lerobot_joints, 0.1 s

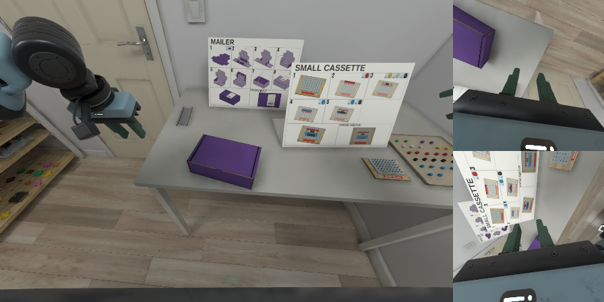R joints 151 88 -85 115 -82 83 -77, 472 -430 298, 58 18 -79, -76 -24 -61, 32. L joints 142 53 -98 113 91 -85 -120, 525 252 177, 27 -1 -96, 0 100 -1, 36. Torso joints 331. Base. Camera 217 1 449, 67 0 -74, 0 -100 0
{"right_j1.pos": 150.7, "right_j2.pos": 88.0, "right_j3.pos": -85.2, "right_j4.pos": 115.4, "right_j5.pos": -82.1, "right_j6.pos": 82.9, "right_j7.pos": -77.4, "right_grip.pos": 29, "left_j1.pos": 142.3, "left_j2.pos": 53.2, "left_j3.pos": -98.1, "left_j4.pos": 113.0, "left_j5.pos": 90.9, "left_j6.pos": -84.5, "left_j7.pos": -120.5, "left_grip.pos": 33, "t1.pos": 330.8, "forward.pos": 0.0, "left.pos": 0.0, "turn_left.pos": 0.0}

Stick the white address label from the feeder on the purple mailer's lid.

{"right_j1.pos": 150.7, "right_j2.pos": 88.0, "right_j3.pos": -85.2, "right_j4.pos": 115.3, "right_j5.pos": -82.1, "right_j6.pos": 82.8, "right_j7.pos": -77.5, "right_grip.pos": 29, "left_j1.pos": 142.3, "left_j2.pos": 53.1, "left_j3.pos": -98.1, "left_j4.pos": 112.9, "left_j5.pos": 90.9, "left_j6.pos": -84.5, "left_j7.pos": -120.5, "left_grip.pos": 33, "t1.pos": 330.8, "forward.pos": 1.7, "left.pos": -22.8, "turn_left.pos": 1.9}
